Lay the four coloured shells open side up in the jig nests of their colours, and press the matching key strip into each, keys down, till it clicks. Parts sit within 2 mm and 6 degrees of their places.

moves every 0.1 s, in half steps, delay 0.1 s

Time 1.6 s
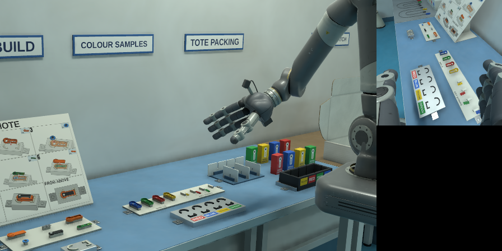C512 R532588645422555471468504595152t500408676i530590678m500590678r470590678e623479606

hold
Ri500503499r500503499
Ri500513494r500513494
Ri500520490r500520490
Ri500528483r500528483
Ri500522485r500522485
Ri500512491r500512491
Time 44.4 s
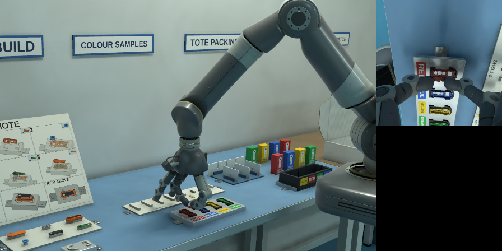C512 R506636612503600497433504574017t500478658i530616664m500518660r470616664e572498595

R499516502
R500518500499500497500
R500514500
R500512500
R500508500t500501500m500498499
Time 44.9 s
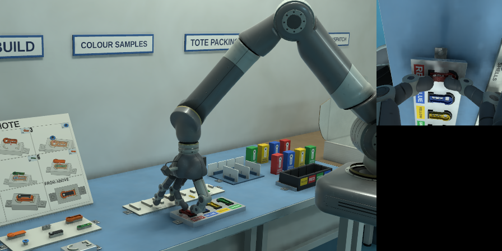C512 R506640612504600496433506574017t500478658i530616664m500518660r470616664e570500595

Rt500501500m500499500
Rt500499500m500501501
Rt500498499m500503501
hold
Rt500499500
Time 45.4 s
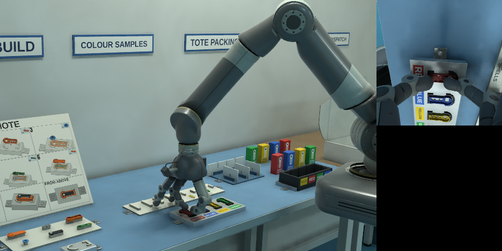C512 R506641612504600496433505574018t500477658i530616664m500518659r470616664e569500595

hold
Rm500503502
Rm500504502
hold
Rm500505503
hold
R499500502m500505503
R501490503
R502478507500502500500t500499500m500506503
R507470530501504503500i500502499m500503500r500502499
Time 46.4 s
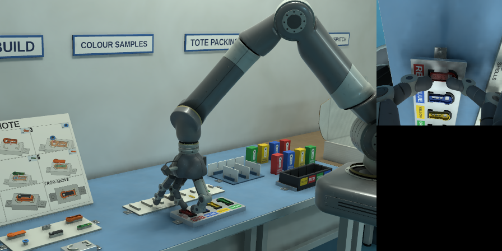C512 R506638613504600496434505575025t500476658i530616664m500524662r470616664e571499595

R514470555501504503500i500505496m500500499r500505496
R520480577501506503500i500506495r500507495
R522490591504508501500i500506495m500498499r500506495
R525496596506510502500m500499499
R525500596503510503500i500503498r500502498
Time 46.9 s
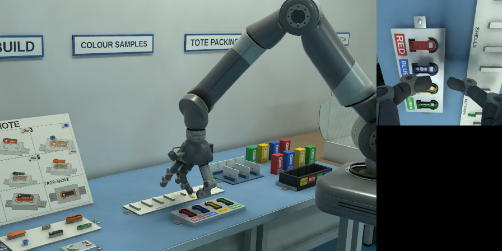C512 R512633634501600499439501579025t500475658i530623658m500523660r470623658e575496603

R526502596503510503500i500501499e501504530
R526504598505510504500
R525506594505508504500
R523508593506508502500i500503497
R520514582504508501500i500505496
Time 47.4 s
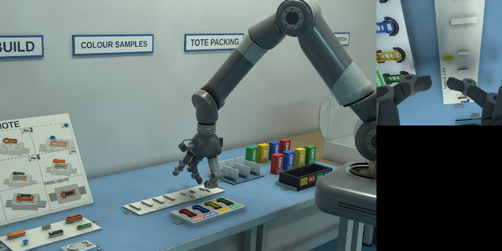C512 R519635661498600503446497584025t500475658i530621660m500523660r470624657e575498612

R517516566504508501500
R512518543i500503497
R507520523
R501514509
hold
